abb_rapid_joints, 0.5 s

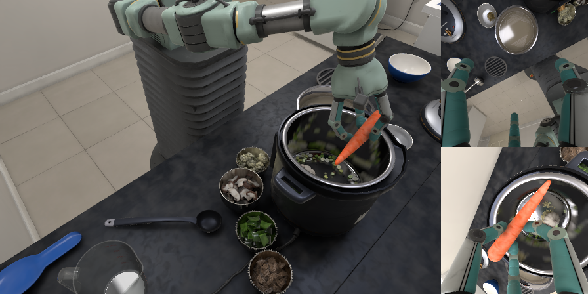R joints 105 6 -84 36 -128 102 -4, 735 -95 290, 39 6 -92, -92 -4 -39, 35, tips 0 -23 150, 23 12 146, -24 12 147. L joints 141 23 -117 62 -101 140 -108, 494 201 470, 0 0 -100, 0 -100 0, 142, tips 0 82 147, 71 -41 147, -71 -41 147. Torso joints 291. Camera 858 -571 708, -50 43 -75, 66 75 -2
T_ROB_R: MoveAbsJ [104.8,5.7,-84.1,35.9,-127.6,101.9,-4.3], vmax, fine, tool0;
T_ROB_R: g_MoveTo 34.9;
T_ROB_R: Set_thumb [0.0,-23.0,150.3];
T_ROB_R: Set_index [22.9,12.3,146.4];
T_ROB_R: Set_middle [-24.4,12.5,146.9];
T_ROB_L: MoveAbsJ [141.5,22.6,-116.6,62.5,-101.1,139.9,-108.1], vmax, fine, tool0;
T_ROB_L: g_MoveTo 142.1;
T_ROB_L: Set_thumb [0.0,82.0,146.6];
T_ROB_L: Set_index [71.1,-41.0,146.5];
T_ROB_L: Set_middle [-71.1,-41.0,146.5];
Set_torso [290.9];

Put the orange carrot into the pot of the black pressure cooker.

T_ROB_R: MoveAbsJ [101.8,4.2,-84.7,32.6,-127.0,101.4,-5.8], vmax, fine, tool0;
T_ROB_R: g_MoveTo 20.1;
T_ROB_R: Set_thumb [0.0,-5.2,143.4];
T_ROB_R: Set_index [16.0,-0.3,141.9];
T_ROB_R: Set_middle [-17.5,0.2,142.4];
T_ROB_L: MoveAbsJ [141.5,22.6,-116.6,62.4,-101.1,139.9,-108.1], vmax, fine, tool0;
